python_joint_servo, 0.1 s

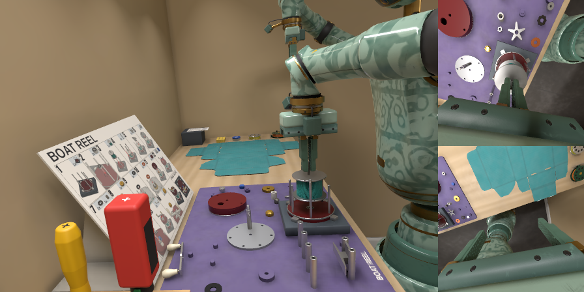R joints 143 52 -96 112 -104 133 -166, 392 -237 371, 0 0 -100, 0 -100 0, 110. L joints 113 66 -103 131 125 -104 18, 389 269 143, 0 0 -100, -98 -19 0, 5. Torso joints 266. Base. Camera 446 907 358, 21 -95 -24, -98 -19 -10
right.servo_j([2.495, 0.912, -1.675, 1.953, -1.821, 2.329, -2.900])
right.gripper.move(0.110)
left.servo_j([1.973, 1.148, -1.790, 2.282, 2.190, -1.811, 0.306])
left.gripper.move(0.005)
torso.move(0.266)
base.move(0.000, 0.000, 0.000)

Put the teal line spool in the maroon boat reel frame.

left.servo_j([1.933, 1.151, -1.796, 2.288, 2.134, -1.779, 0.298])
left.gripper.move(0.000)
